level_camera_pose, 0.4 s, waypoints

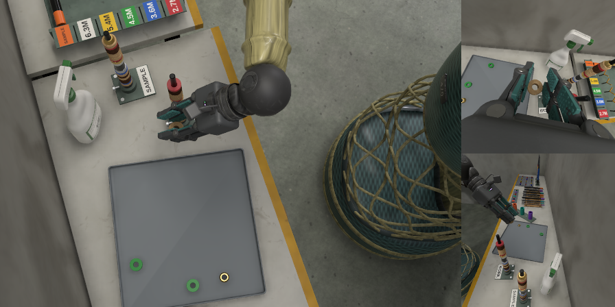R -85 1051 314, -71 70 -6, -7 1 100, 28. Camera 1371, 2 97 24, 100 -2 0
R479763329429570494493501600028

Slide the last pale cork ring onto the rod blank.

R477755353429571505507500600000
